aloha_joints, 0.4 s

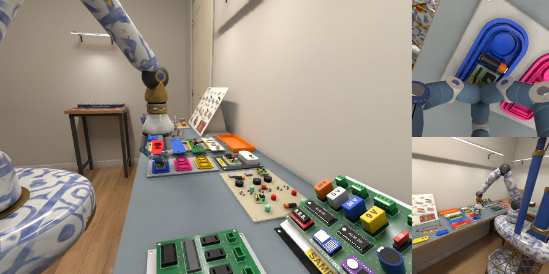R joints -53 23 -20 122 12 37 24, 373 222 40, 1 0 -100, 100 1 1, 0, tips 0 -7 133, 6 4 134, -7 4 133. Torso joints 520. Base. Camera 378 -347 265, 23 94 -26, 97 -24 2
[-0.919, 0.400, -0.345, 2.124, 0.218, 0.639, 0.410, 0.00, 0.000, -0.007, 0.133, 0.006, 0.004, 0.134, -0.007, 0.004, 0.133, 0.520, 0.000, 0.000, 0.000]

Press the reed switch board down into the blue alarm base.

[-0.898, 0.441, -0.325, 2.130, 0.243, 0.591, 0.388, 0.00, 0.000, -0.005, 0.131, 0.001, 0.001, 0.131, -0.003, 0.002, 0.130, 0.520, 0.000, 0.000, 0.000]
